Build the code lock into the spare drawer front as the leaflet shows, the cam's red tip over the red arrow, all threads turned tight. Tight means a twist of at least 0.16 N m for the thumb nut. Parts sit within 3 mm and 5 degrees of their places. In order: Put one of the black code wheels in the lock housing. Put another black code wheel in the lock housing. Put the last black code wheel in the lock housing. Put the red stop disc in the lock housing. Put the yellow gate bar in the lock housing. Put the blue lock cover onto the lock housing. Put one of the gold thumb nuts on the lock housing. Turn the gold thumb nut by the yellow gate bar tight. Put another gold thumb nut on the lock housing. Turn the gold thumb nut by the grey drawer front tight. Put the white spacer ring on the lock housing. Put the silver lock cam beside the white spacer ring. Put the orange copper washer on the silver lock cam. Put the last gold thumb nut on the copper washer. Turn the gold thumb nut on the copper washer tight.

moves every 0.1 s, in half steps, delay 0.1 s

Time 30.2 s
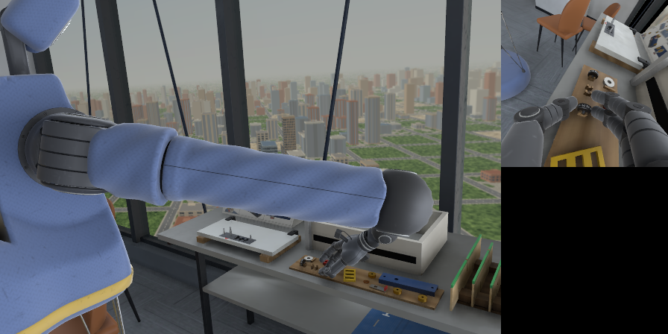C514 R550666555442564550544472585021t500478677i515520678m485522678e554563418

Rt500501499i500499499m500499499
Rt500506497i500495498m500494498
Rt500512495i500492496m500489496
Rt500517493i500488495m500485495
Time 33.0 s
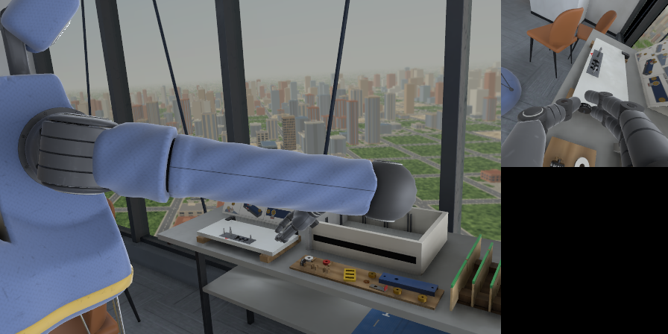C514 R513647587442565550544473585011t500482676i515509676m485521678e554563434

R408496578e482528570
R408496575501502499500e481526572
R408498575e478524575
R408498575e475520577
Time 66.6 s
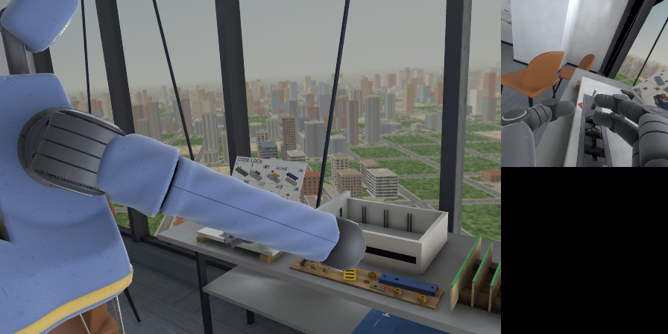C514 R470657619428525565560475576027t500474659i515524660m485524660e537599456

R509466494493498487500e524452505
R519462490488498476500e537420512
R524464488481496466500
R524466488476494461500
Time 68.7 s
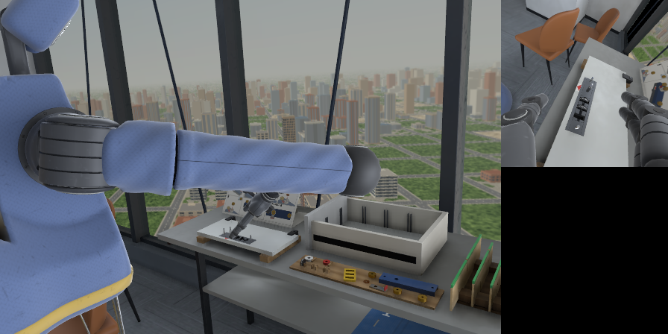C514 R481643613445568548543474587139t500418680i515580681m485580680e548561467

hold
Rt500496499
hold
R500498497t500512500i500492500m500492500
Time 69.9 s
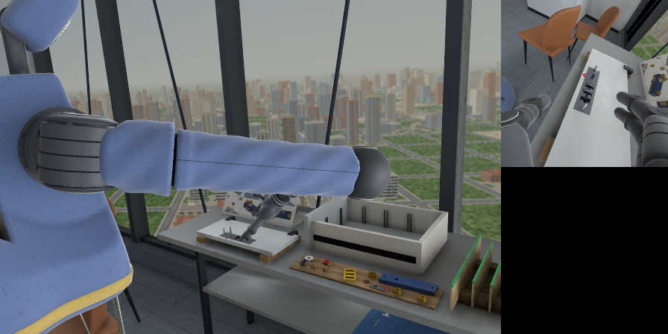C514 R491645605445568548543474586112t500429677i515564678m485564678e551560458

R533506471t500508500i500488500m500488500
R533504471t500509500i500488500m500488500
R533506471t500509500i500488500m500488500
R534506469t500509500i500488500m500488500
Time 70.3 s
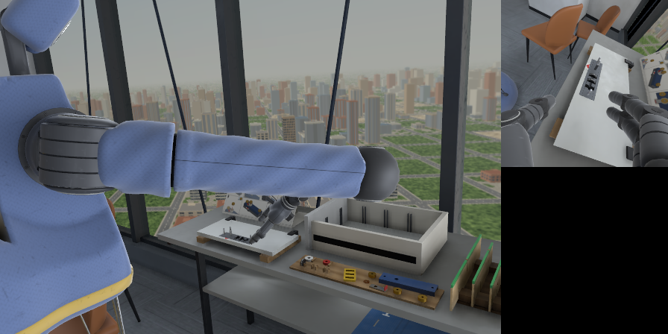C514 R499647598445568548543474586088t500439677i515550678m485550678e553559452

R533506471t500509500i500488500m500488500
R533504471t500509500i500488500m500488500e506490477
R533506471t500511500i500488500m500488500e505492476
R533504471t500511500i500488500m500488500
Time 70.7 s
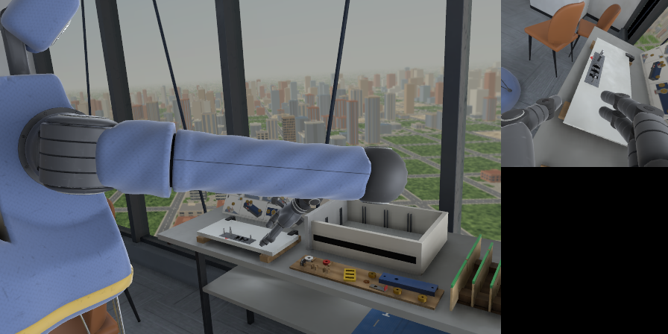C514 R506648592445568548543474587063t500450677i515536678m485535678e554558445

R533506471t500512500i500494500m500495500
R533504471t500513500i500495500m500495500
R533506471t500513500
R533506471t500503499i500496499m500496499
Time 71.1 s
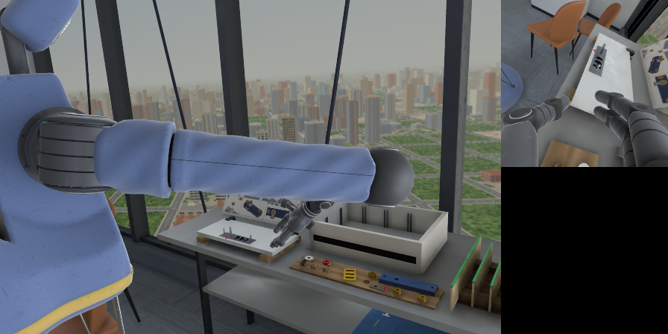C514 R514650585445568548543474586040t500465677i515527678m485527678e555557439

R533506471t500510496i500490497m500490497e503494480
R533504471t500504499i500498500m500498500e503492480
R533504471t500511498i500495499m500495499e503492480
R533504471t500499502i500505502m500505502e503494483
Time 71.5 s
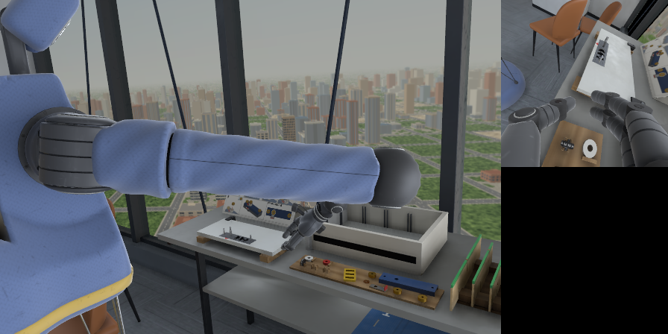C514 R522652578445568548543474586025t500473675i515521677m485521677e555556433

R533504471t500499502i500504501m500504501e502500482
R531506472e500502483
R529510475t500499500e499502484
R520510480
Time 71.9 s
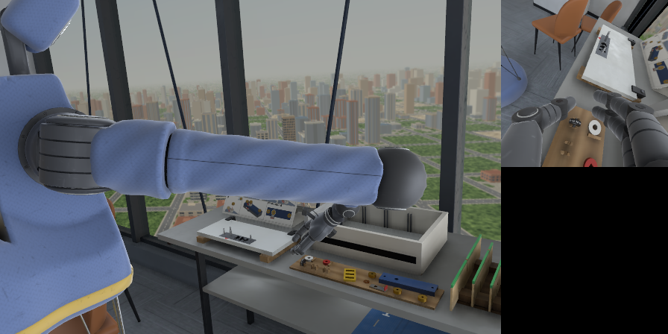C514 R530653572445568548543473586028t500473677i515524678m485524678e556555428

R509512489
R503510497
hold
hold
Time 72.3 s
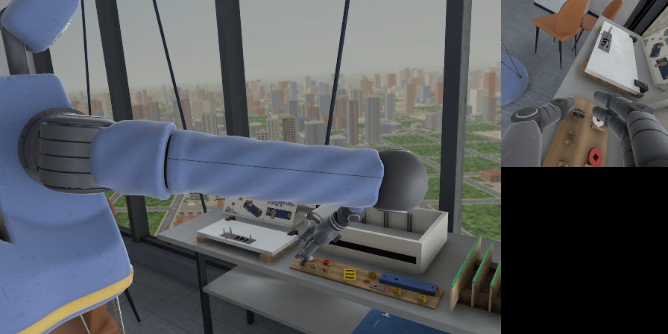C514 R532656570445568548543474587029t500473676i515525678m485525678e556556427

hold
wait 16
R497506500
R499514499
R499520499
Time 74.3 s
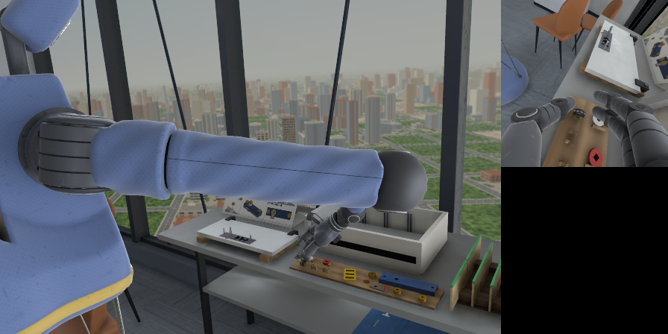C514 R532658570445568548543474587029t500473676i515525678m485525678e556556427

R499524499
R497526500
R497522500501502499500
R497514500
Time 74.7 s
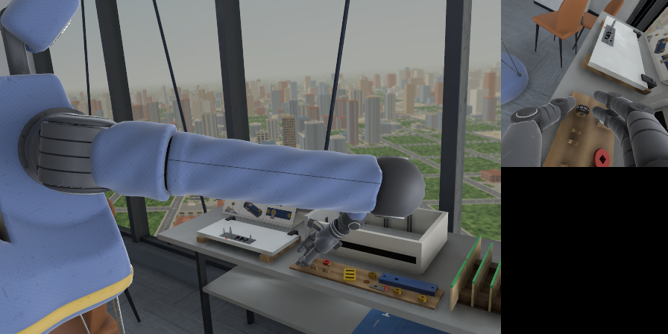C514 R532663570445568548543474587029t500473676i515525678m485525678e555559428

R497508500
R497504500
R497502500
hold
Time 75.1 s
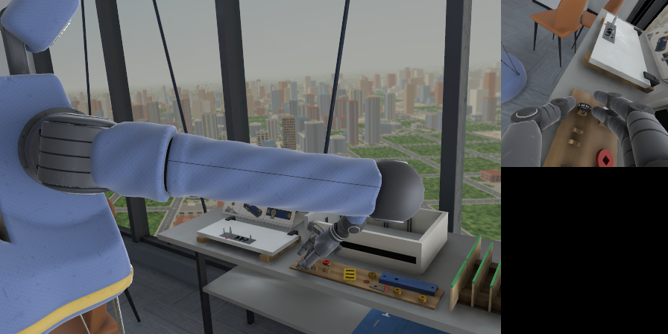C514 R533666570445568549543473586029t500473676i515525678m485525678e555561428

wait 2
Rt500504500i500495500m500495500
hold
Rt500504500i500495500m500495500
Rt500504500i500495500m500495500
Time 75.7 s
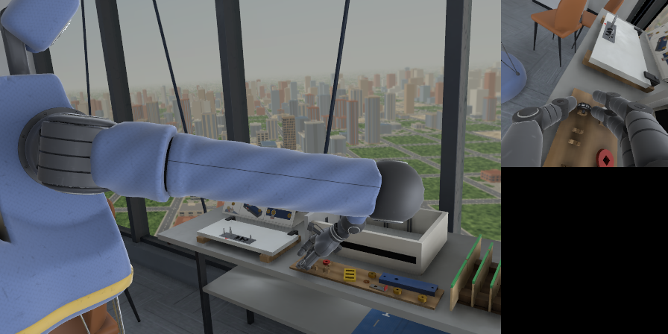C514 R533666570445568549543473586022t500477676i515521678m485521678e555561428

Rt500504501i500496500m500500499
Rt500501501
Rt500508497i500494498m500491497
Rt500515493i500489495m500484495
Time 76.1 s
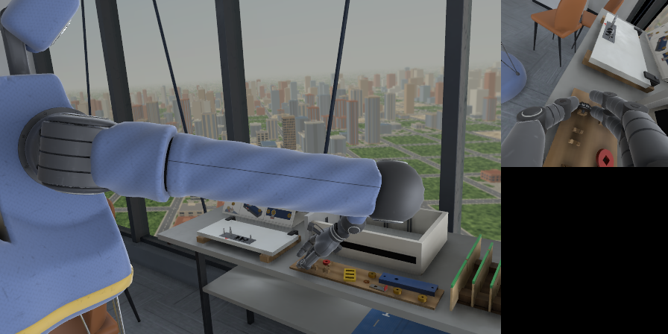C514 R533666570445568549543473586018t500479677i515517678m485522678e555561428

Rt500511495i500493497m500488497
Rt500506498i500498500m500490498
Rt500504499i500502501m500489497
hold
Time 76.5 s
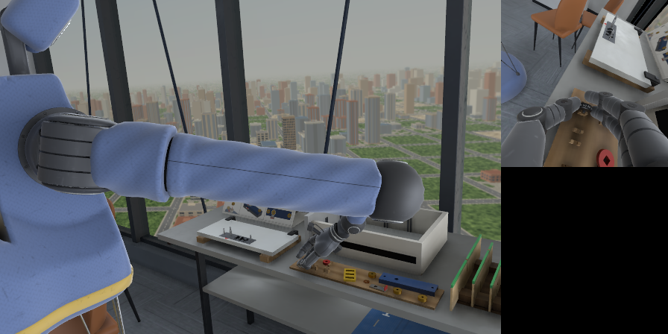C514 R532666569445568549543473586011t500482675i515509675m485521679e555561428

Rm500490497
R497496500t500504498i500502500m500491497
R497492500t500504499i500502501
R497486500m500492497
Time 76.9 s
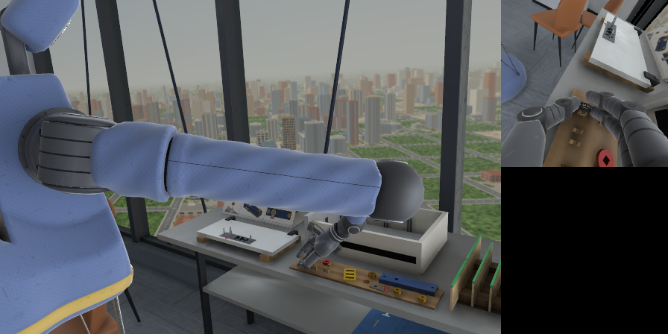C514 R533666570445568549543473586012t500481676i515511676m485521679e555561428

R497480500e503486503
R494456503
R490420507
R471414522
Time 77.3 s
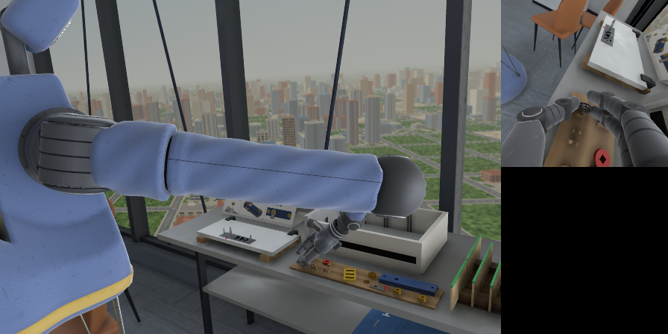C514 R532661570445568549543473586014t500480676i515513677m485520679e555558427

R443438547t500504498e502482534
R423468567m500493498
R414488575
R411496575
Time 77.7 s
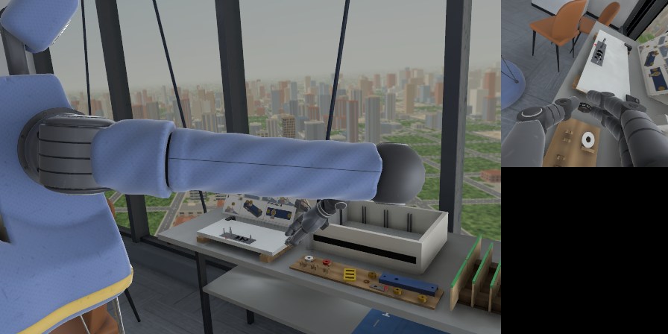C514 R522647579446568549543473586014t500480676i515513677m485520679e556554432

R410498574500502500500t500505499m500492498e488520571
R413496574m500492497e486512575
R411496575t500506498i500499499m500491497
R413498574t500507497i500498499m500490496
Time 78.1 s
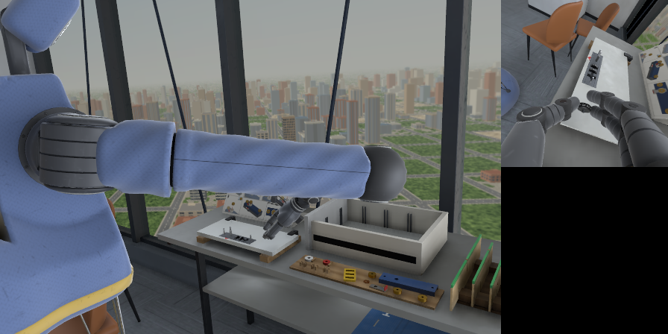C514 R503647596446569549544474586014t500480676i515513677m485520679e553558448

R411498575t500505498i500499500m500492497e476518579
R426508561t500504499i500501501e476518568
R449524542i500501500m500491497
R473530521501502499500t500506498i500499500m500490497
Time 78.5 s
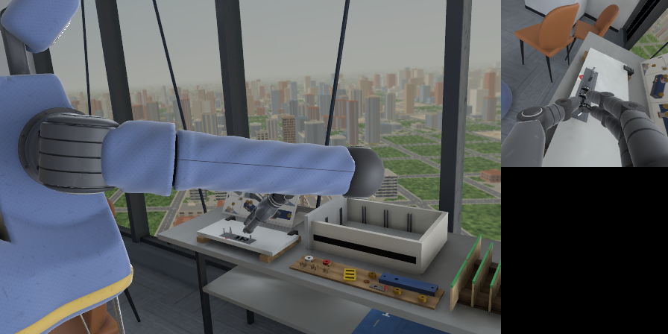C514 R486648612446569548544474586013t500481676i515512676m485520679e549562465

R489524506t500504498i500501500m500492498
R497512500
R499506499i500501500
hold
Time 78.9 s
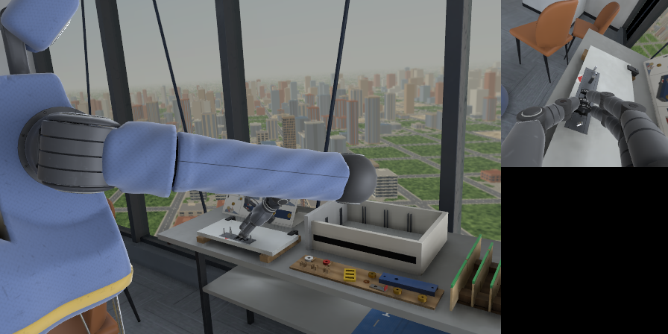C514 R482654615446569549544473586014t500480676i515513677m485520679e547566468

hold
Rt500505498i500499500m500492497
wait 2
R499498501
R499500501
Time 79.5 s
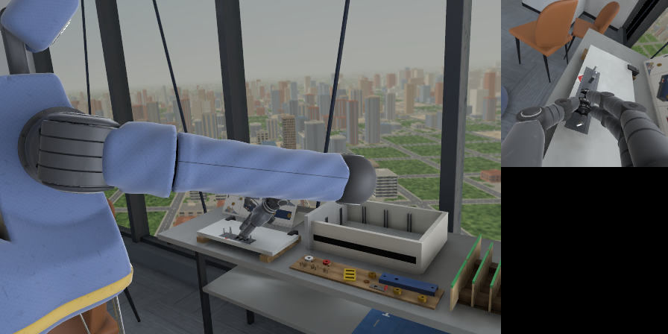C514 R482654615446569549544473586013t500480676i515512676m485520679e546566468

R499504501
R499506501
R499504501
R499504501
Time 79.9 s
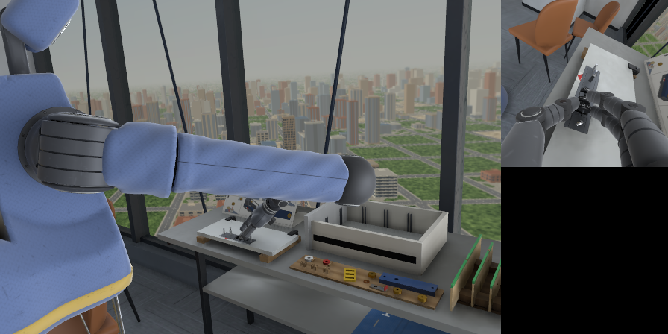C514 R483655615446569549544473586013t500480676i515512676m485520679e546567468

R499506501
R497506500
R497506500500502500500
R497506500
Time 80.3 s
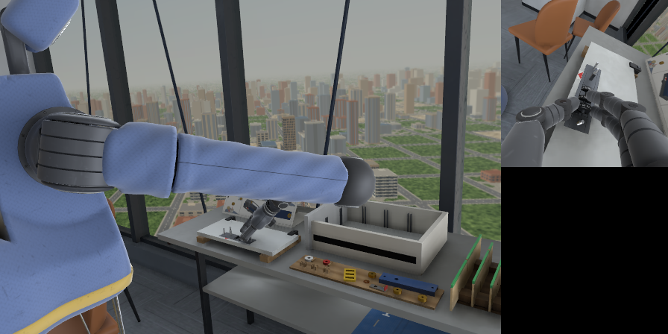C514 R483657615446569549544473586013t500480676i515512676m485520679e546568469

R497504500
hold
hold
Rt500504499m500494498
Rt500501500m500498499
